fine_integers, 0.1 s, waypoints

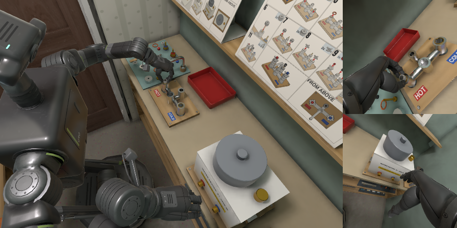R 361 -293 237, 0 0 -100, 100 0 0, 96, tips 15 -12 123, 21 106 124, 4 106 125, -13 107 122, -28 104 102. L 424 317 96, 0 0 -100, -100 -2 0, 13, tips 15 -31 124, 24 -60 125, 6 -58 125, -10 -43 56, -22 -42 51. Base. Camera 347 -406 834, 8 56 -82, 99 -17 -2
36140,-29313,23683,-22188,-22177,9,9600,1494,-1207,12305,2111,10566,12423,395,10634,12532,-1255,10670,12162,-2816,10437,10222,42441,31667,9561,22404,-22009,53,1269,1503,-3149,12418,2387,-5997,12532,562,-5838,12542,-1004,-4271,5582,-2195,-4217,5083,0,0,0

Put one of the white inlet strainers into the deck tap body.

36096,-29318,23646,-22208,-22196,9,9600,1492,-1200,12307,2112,10562,12425,393,10631,12533,-1256,10666,12164,-2816,10434,10224,42221,31878,9584,22402,-22008,61,46,1606,-4149,12144,2277,-5441,12352,598,-5426,12377,-955,-4147,5705,-2159,-4216,5081,-5,3,2
